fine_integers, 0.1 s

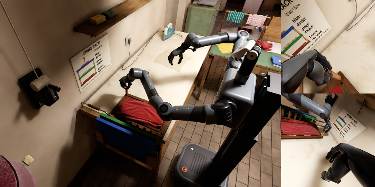R 500 -258 1081, 0 0 -100, 81 58 0, 40, tips 17 19 124, 26 75 125, 6 75 125, -15 75 121. L 763 69 960, 0 0 -100, -99 16 0, 10, tips 17 -34 123, 25 -60 125, 6 -62 125, -14 -43 56. Base. Camera 169 935 1885, 35 -64 -69, -88 -48 0
49982,-25768,108085,14395,27912,16,3991,1682,1872,12371,2613,7535,12459,560,7492,12504,-1514,7547,12111,76329,6871,96000,20317,-23941,-49,1031,1689,-3430,12266,2466,-5984,12454,560,-6237,12474,-1359,-4310,5623,0,0,0

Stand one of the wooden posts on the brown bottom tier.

49979,-25750,108092,14395,27911,15,4000,1691,1861,12373,2614,7538,12498,560,7496,12500,-1519,7499,12107,76338,6869,96010,20314,-23942,-48,2727,1690,-2546,12365,2554,-7053,12455,560,-6900,12473,-1359,-4010,6223,2,0,3
